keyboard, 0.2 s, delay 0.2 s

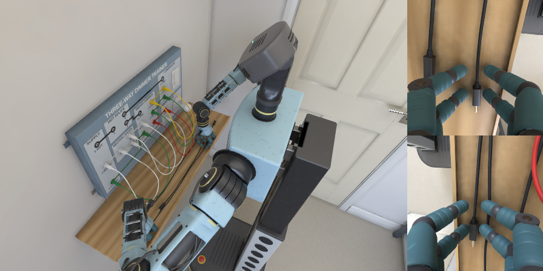R 59 997 862, 15 98 -10, -91 18 38, 14, tips 19 -15 131, 19 15 131, -19 13 132, -19 -15 131. L -190 1000 379, 1 100 3, 93 0 -37, 20, tips 18 19 131, 19 -18 131, -19 -18 132, -19 18 131. Base. Camera 1016, 3 74 68, 100 -5 0

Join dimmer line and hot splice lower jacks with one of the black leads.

R> d1 f3 s1 i2 j6 middle 0 1 -1 L> x1 middle 0 -1 -1
